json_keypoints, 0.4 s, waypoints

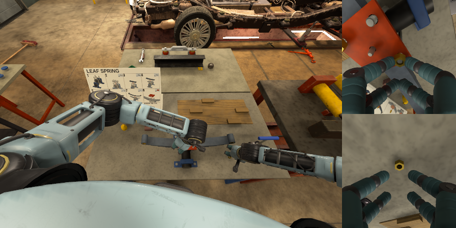R 389 -289 50, 28 -8 -96, 28 96 0, 26, tips 18 -21 131, 19 21 131, -19 20 131, -19 -20 131. L 345 19 161, 10 25 -96, -94 33 -2, 11, tips 18 15 130, 19 -12 130, -19 -5 128, -19 7 128. Base. Head 12 57. Camera 121 12 775, 53 11 -84, 20 -98 0
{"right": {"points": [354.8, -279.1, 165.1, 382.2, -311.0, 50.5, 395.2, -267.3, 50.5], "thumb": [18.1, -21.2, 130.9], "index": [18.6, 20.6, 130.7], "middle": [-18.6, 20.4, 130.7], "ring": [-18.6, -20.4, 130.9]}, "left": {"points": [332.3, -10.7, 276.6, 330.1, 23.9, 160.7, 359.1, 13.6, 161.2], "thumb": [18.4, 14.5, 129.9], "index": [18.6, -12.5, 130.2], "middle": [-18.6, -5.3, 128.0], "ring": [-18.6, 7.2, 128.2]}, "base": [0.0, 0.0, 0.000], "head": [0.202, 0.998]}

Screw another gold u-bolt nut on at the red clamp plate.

{"right": {"points": [355.2, -278.9, 165.1, 382.6, -311.0, 50.5, 395.6, -267.1, 50.4], "thumb": [18.1, -21.1, 130.9], "index": [18.6, 20.9, 130.5], "middle": [-18.6, 20.3, 130.9], "ring": [-18.6, -20.1, 130.6]}, "left": {"points": [326.3, -5.7, 275.0, 344.6, 22.5, 159.4, 357.8, 7.5, 159.6], "thumb": [18.4, 7.1, 127.5], "index": [18.6, 0.3, 124.9], "middle": [-18.6, -0.3, 125.9], "ring": [-18.6, 1.7, 125.7]}, "base": [0.1, -0.1, 0.000], "head": [0.199, 0.998]}
